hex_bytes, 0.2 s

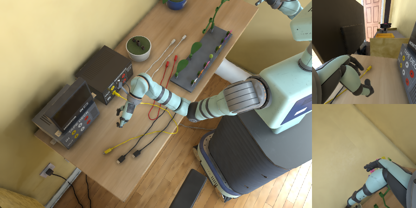R 439 857 992, -92 -12 -37, -35 -19 92, 81, tips 13 -10 103, 18 89 104, 3 90 105. L -173 1071 466, -63 78 -5, -7 0 100, 18, tips 13 -18 90, 14 -61 92, 5 -36 62. Base. Camera 1182, 0 89 45, 100 0 0

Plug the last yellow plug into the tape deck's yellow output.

8008008008008008000008008008008008008008008008007C86978D191F81868AC69800800800800800800800800800800800800
